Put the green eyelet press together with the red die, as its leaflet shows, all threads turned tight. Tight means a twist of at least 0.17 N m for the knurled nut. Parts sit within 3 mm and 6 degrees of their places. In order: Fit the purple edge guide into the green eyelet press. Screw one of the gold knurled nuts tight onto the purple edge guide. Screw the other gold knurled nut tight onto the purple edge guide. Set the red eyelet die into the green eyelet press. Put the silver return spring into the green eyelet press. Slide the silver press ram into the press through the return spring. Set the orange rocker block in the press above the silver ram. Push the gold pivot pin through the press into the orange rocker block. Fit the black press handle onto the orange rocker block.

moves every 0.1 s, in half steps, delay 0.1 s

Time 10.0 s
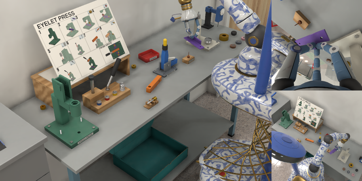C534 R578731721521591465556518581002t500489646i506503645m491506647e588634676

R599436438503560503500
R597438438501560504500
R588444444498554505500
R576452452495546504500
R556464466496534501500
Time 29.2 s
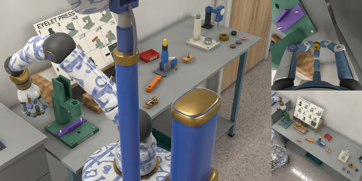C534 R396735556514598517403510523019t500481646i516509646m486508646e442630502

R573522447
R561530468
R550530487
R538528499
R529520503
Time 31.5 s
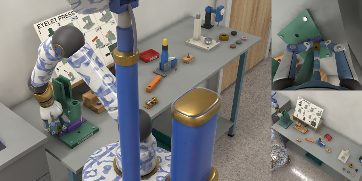C534 R417746545515598516403511523019t500481646i516509646m486508646e448624498

R500508500
R500506500
Rt500508496i491495496m509494495
R500498500
hold
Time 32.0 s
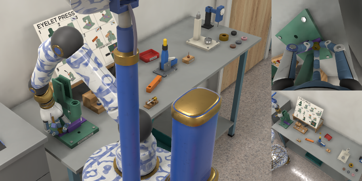C534 R417748545515598516403511523019t500481646i515508646m486508646e447625499

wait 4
R499502498t500505498i495497498m505496497
R499502496501498502500t500501500i499500500m501500500
R498502494499498503500t500499500i501500500m499500500
R497504492499498503500t500498500i502501500m499501500
R495506491499498504500t500498499i503501500m499501499
R495506491498496505500t500498500i503502500m499501499
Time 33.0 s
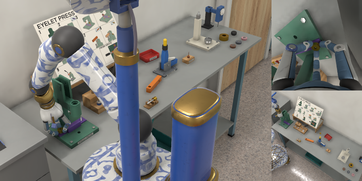C534 R417748545513598516403510522022t500479646i515509646m483509647e448625499

R497504492t500491500i508505500m493505499
R497504492499496503500t500489500i509506500m491507499
Rt500493500m491507499
R497502492499498503500m496503500
R496500465t500501501i502501501m500500501
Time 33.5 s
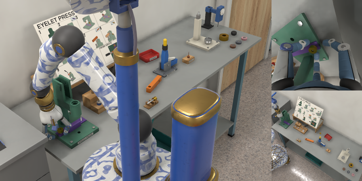C534 R416749542510598515402507519045t500468646i525514646m473515646e449624499

R499500443
R513500476
R526500527
R530500536
R532500518m496498501
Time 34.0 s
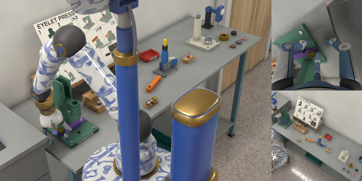C534 R417750538509599515402506518044t500469647i527516647m478519646e450623497

R536500517m492492501
R528502526m494486500
R481500517m498483499
R435498495m501494499
R448500461m502500500
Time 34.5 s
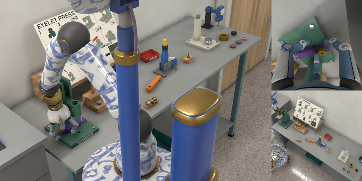C534 R421749543509599515402506518047t500469647i527516647m471514647e451623500

R490502440m502502500
R521500476m502502500
R530500525
R531500534
R532500518m495499501
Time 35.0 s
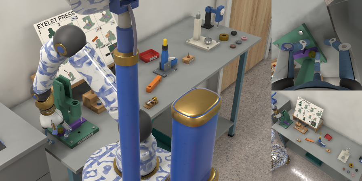C534 R417750538509598515402506518044t500469647i527516647m479519645e450623497

R536500517m490492502
R528502526m491486502
R483500519m495482500
R435498497m501492499
R448500461m502500499
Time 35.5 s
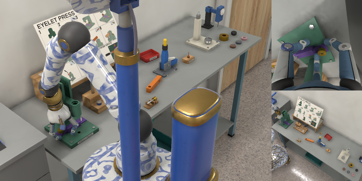C534 R421749543509599515402506518048t500469647i527515647m470515648e452623500

R490500440m503502500
R521498476
R532500525m501501500
R531502534
R532502518m495499501
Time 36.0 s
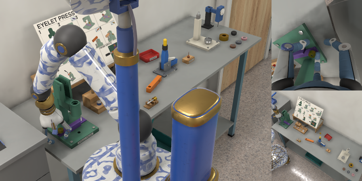C534 R417749538509598515402506518044t500469647i527516647m479519646e451623497

R536502517m491492502
R528502526m492486501
R483500517m497483500
R435498497m501493499
R448500461m502500500
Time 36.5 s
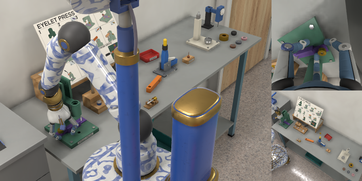C534 R421750543509599515402506518047t500469647i527515647m470515647e452623500

R490500440
R521498476m502502500
R530500525
R531502534
R534500518m495499501
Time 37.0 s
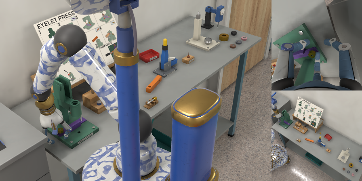C534 R417750538509598515402506518044t500469647i527515647m479519646e451623497

R536500517m491492501
R529502528m492486501
R483502519m497482499
R435500497m501492499e464520489
R446500460m502499500
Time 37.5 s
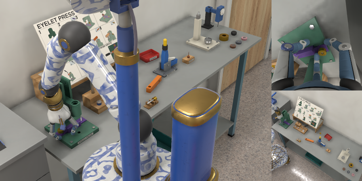C534 R421750543509599515402506518047t500469647i527515647m471515647e452623500

R487500439m502502500
R521498476
R533500527m501502500
R532500536
R532500518m495499502
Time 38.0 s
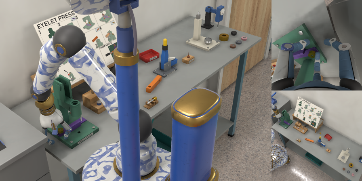C534 R417750538509598515402506518044t500469647i527516647m479519645e450623497

R536500517m490492502
R530502525m491486501
R491502518m496482500
R447500500m501492499
R451500494m503500500
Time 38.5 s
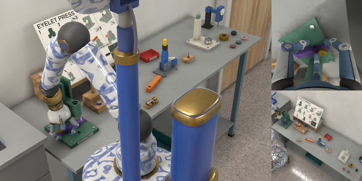C534 R422750543509599515402506518048t500469647i527515647m470515647e452623500

hold
Rm502502500
R500500500
R498500494
R497500467
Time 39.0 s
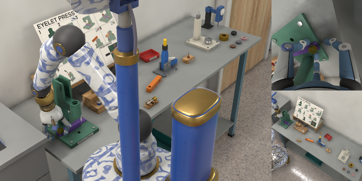C534 R416750542509598515402506518046t500469647i527515647m473515647e449624499

R496500446
R509500478
R524498526
R531500534
R531500517m496498500
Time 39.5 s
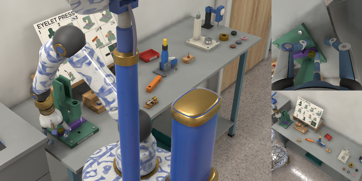C534 R417750538509598515402506518045t500469647i527515647m477518646e450623497

R533500516m496495500
R526500525m498491500
R481500517m502488499
R435500497m501492499
R448502461m500497500
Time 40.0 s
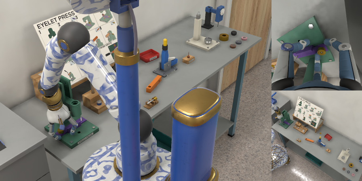C534 R421749543509599514402506518047t500469647i527515647m473517647e451623500

R488500441m500501500
R521498476
R532500525
R531500534
R531500517m497498501
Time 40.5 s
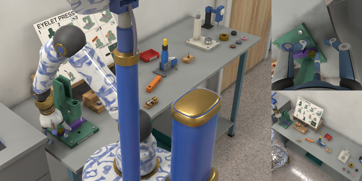C534 R416750537509598515402506518045t500469647i527515647m475517646e450623497

R533500516m495492501
R526502525m498488500
R478500516m502487499
R435498495m502496499
R448500459m501501500
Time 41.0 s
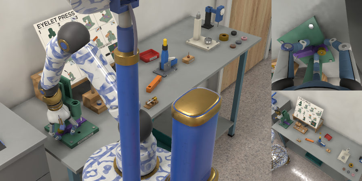C534 R421750543509599515402506518046t500469647i527515647m472514647e451623500

R490500440
R519498476
R530500525m500501500
R531502534
R531500517
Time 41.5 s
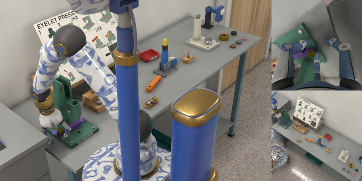C534 R417750538509598515402506518045t500469647i527515647m477518646e450623497

R533500516m496495501
R528502526m498491500
R481502517m502489499
R435500495m501493499
R448500459m501498500
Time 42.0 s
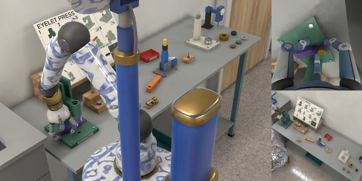C534 R421750543509599515402506518047t500469647i527515647m472517647e451623500

R490500440
R522498478
R532500525m500501500
R533500535
R532500518m496498500
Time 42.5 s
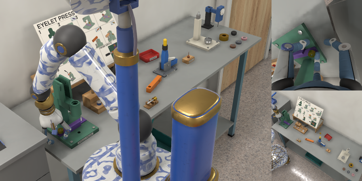C534 R417750538509598515402506518044t500469647i527515647m478518646e450623498

R533500516m494492501
R526502525m496488500
R481500517m500487499
R435498497m502495499e464520489
R448500459m502500500e475510471
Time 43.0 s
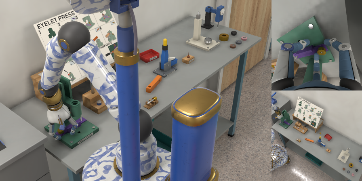C534 R421750543509599515402506518047t500469647i527515647m471515647e452623501

R490500440m502502500
R521498476
R532500525
R531502534
R531500517m496498501
